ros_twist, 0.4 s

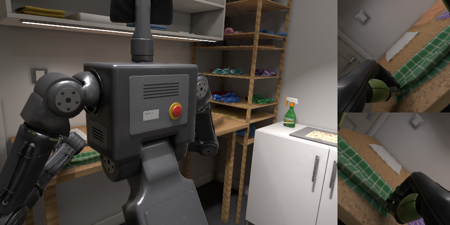R 412 -114 31, 43 -1 -90, 89 18 42, 0, tips 16 36 123, 21 47 124, 4 42 124, -12 47 122, -27 49 109. L 411 95 29, 43 0 -90, -89 18 -42, 0, tips 15 -42 126, 20 -54 126, 5 -47 126, -12 -47 122, -27 -49 109. Base. Camera -555 401 453, 73 -64 -22, -65 -76 3

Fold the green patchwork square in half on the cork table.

right_twist: {linear: {x: -0.001, y: -0.002, z: 0.000}, angular: {x: 0.00, y: 0.00, z: 0.00}}
right_gripper: {position: 0.032}
right_thumb: {thumb_x: -0.011, thumb_y: -0.122, thumb_z: 0.039}
right_index: {index_x: 0.008, index_y: 0.115, index_z: 0.025}
right_middle: {middle_x: -0.004, middle_y: 0.084, middle_z: 0.013}
right_ring: {ring_x: 0.000, ring_y: 0.061, ring_z: 0.000}
right_little: {little_x: -0.001, little_y: 0.064, little_z: 0.001}
left_twist: {linear: {x: 0.000, y: 0.000, z: 0.000}, angular: {x: 0.00, y: 0.00, z: 0.00}}
left_gripper: {position: 0.031}
left_thumb: {thumb_x: -0.011, thumb_y: 0.155, thumb_z: 0.048}
left_index: {index_x: 0.004, index_y: -0.104, index_z: 0.026}
left_middle: {middle_x: -0.002, middle_y: -0.089, middle_z: 0.018}
left_ring: {ring_x: -0.002, ring_y: -0.068, ring_z: 0.000}
left_little: {little_x: -0.001, little_y: -0.069, little_z: 0.001}
cmd_vel: {linear: {x: 0.000, y: 0.000}, angular: {z: 0.000}}
